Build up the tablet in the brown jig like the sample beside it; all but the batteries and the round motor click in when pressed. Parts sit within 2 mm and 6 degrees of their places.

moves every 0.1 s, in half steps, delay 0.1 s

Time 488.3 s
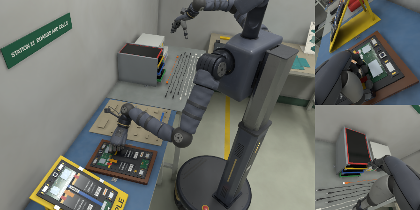C537 R535629603500600500432500574096t515488623i521606624m504606625r487607622l472604602e618592630 L451732460486599502524501597011t517472607i518435608m506456568r490459560l478459554e533684440

Lr500500502l501502503
Lr500500502l500501504
Lm500500501l500501503
Lr500500502
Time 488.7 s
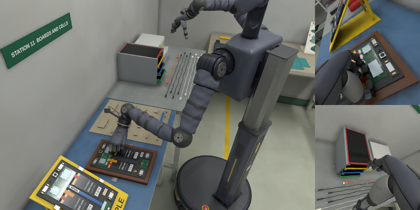C537 R535629603500600500432500574096t515488623i521606624m504606625r487607622l472604602e618592630 L451732460486599502524501597011t517472607i517435608m506457573r490460564l479461557e533684440

Ll500500501
L500494500502500498500t499508500i499492500r500499501
L500484502503500495500t498516504i498484504
L501480504505500495500t497519511i498483511
L501488506505500495500t498514511
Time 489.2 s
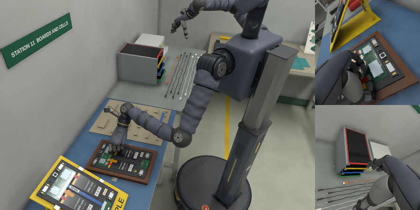C537 R535629603500600500432500574096t515488623i521606624m504606625r487607622l472604602e618592630 L451730460487599503524500597022t516479608i516427609m506457574r490460566l478461560e532684440

L502492508505500493500t498507507i499493506
L503490512505502493500i500497502
L501486514505502493500
L504486516505500493500t501500500
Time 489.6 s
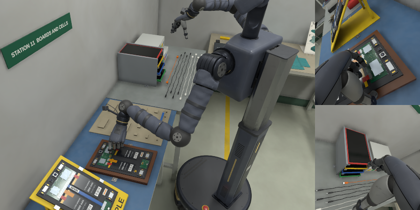C537 R535629603500600500432500574096t515488623i521606624m504606625r487607622l472604602e618592630 L452728462492599507524495597043t514493619i515414620m506457574r490460566l478461560e531684440

L504488516505500493500
L505492515505500493500
L504494516505500493500
L504498516505500493500
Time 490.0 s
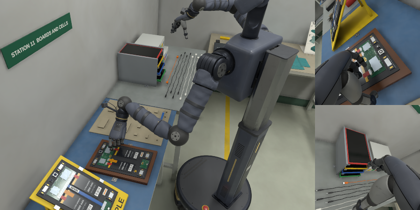C537 R535629603500600500432500574096t515488623i521606624m504606625r487607622l472604602e618592630 L453725465497599510524491597043t515493619i515413620m506457574r490460566l478461560e529684442

L504500516505500493500
L505500515505500493500
L505502511
L501508506502500498500
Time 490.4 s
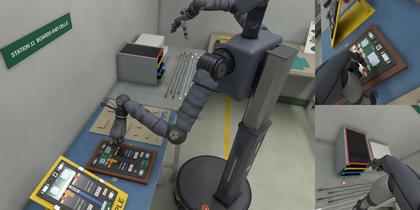C537 R535629603500600500432500574096t515488623i521606624m504606625r487607622l472604602e618592630 L454725469503599513524486596043t515493619i515413620m506457574r490460566l478461560e527684445

L500514500502500500500
L500522500
L500526500
L502532502
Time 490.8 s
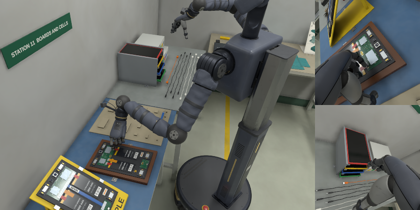C537 R535629603500600500432500573096t515488623i521606624m504606625r487607622l472604602e618592630 L454727469503599514523486596042t515493619i515415619m506457574r490460566l478461560e527685445

L502536502i500498502
hold
Li501496503
Li501495503
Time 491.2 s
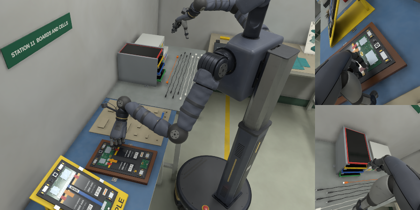C537 R536629603500600500432500573096t515488623i521606624m504606625r487607622l472604602e618592630 L454728469501599512524488596041t515493619i514416618m506457574r490460566l478461560e528685446

Li501494504
L501520504i501493504e501500496
L501502504i501492504
L500490502
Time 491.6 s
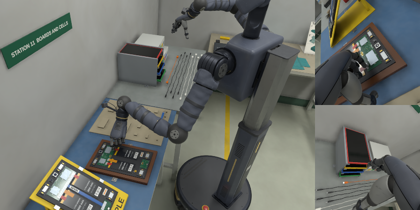C537 R536629603500600500432500573096t515488623i521606624m504606625r487607622l472604602e618592630 L454728469501599511523489597041t515493619i515416619m506457574r490460566l478461560e527685445

L500482498i501494501
L500468498
L502452500i500503498
L500442502i499504498e468456458
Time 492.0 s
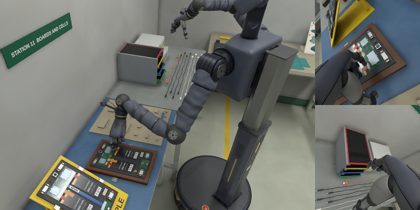C537 R534629603500600500432500574096t515488623i521606624m504606625r487607622l472604602e618592630 L454725469504599514524486596045t515493619i516409622m506457574r490460566l478461560e526684444

L498442500i499504498e446418426
L500456498e456428440
L502480498e480468476
hold
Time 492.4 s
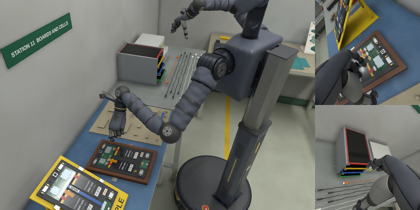C537 R534629603500600500432500574096t515488623i521606624m504606625r487607622l472604602e618592630 L454712469503599514524485596043t515493619i515413620m506457574r490460566l478461560e518672434

hold
hold
L502502502500502500500
L509510512500510498500
